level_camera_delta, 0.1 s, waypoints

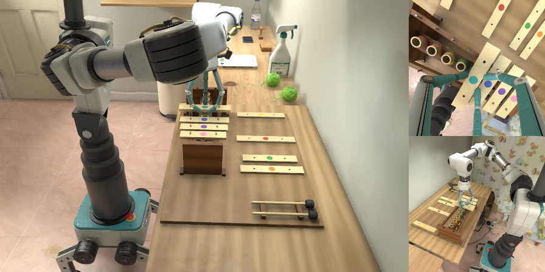R 3 536 929, -1 100 1, -4 1 -100, 35, tips 0 -28 199, 18 12 198, -18 12 198. Base. Camera 699, 0 57 82, 100 0 0

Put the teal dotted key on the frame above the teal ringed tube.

R500512500502499500486t500509498i498493499m501493499 B500500500
